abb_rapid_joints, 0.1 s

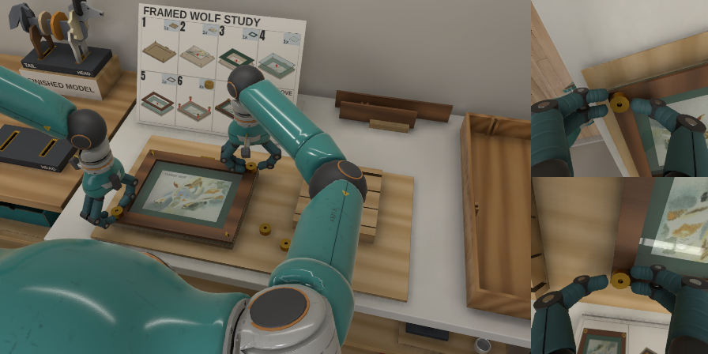R joints 90 25 -52 62 67 -98 -52, 587 -46 842, -1 -1 -100, -22 98 -1, 27, tips 0 -23 129, 12 21 130, -12 22 130. L joints 126 67 -124 124 -87 52 56, 398 200 842, 0 1 -100, 94 -33 0, 28, tips 0 23 129, 12 -21 131, -12 -22 130. Torso joints 434. Base. Camera -155 -275 1636, 66 18 -73, 24 -97 -2
T_ROB_R: MoveAbsJ [89.7,25.4,-52.5,62.5,66.5,-97.8,-52.4], vmax, fine, tool0;
T_ROB_R: g_MoveTo 27.4;
T_ROB_R: Set_thumb [0.0,-22.7,129.4];
T_ROB_R: Set_index [11.5,21.5,130.2];
T_ROB_R: Set_middle [-11.5,22.0,130.4];
T_ROB_L: MoveAbsJ [126.5,66.8,-123.7,124.5,-87.2,51.7,55.7], vmax, fine, tool0;
T_ROB_L: g_MoveTo 27.5;
T_ROB_L: Set_thumb [0.0,23.0,129.0];
T_ROB_L: Set_index [11.5,-21.4,130.6];
T_ROB_L: Set_middle [-11.5,-21.9,130.3];
Set_torso [433.9];
Set_base [0.0,0.0,0.0];

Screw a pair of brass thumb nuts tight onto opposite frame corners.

T_ROB_R: MoveAbsJ [90.9,25.9,-55.0,61.6,68.9,-96.5,-80.4], vmax, fine, tool0;
T_ROB_R: g_MoveTo 27.2;
T_ROB_R: Set_thumb [0.0,-23.4,128.9];
T_ROB_R: Set_index [11.5,21.3,130.0];
T_ROB_R: Set_middle [-11.5,22.1,130.3];
T_ROB_L: MoveAbsJ [126.7,66.6,-124.3,124.4,-86.9,51.2,83.6], vmax, fine, tool0;
T_ROB_L: g_MoveTo 27.6;
T_ROB_L: Set_thumb [0.0,22.1,129.0];
T_ROB_L: Set_index [11.5,-21.5,130.7];
T_ROB_L: Set_middle [-11.5,-22.1,130.2];
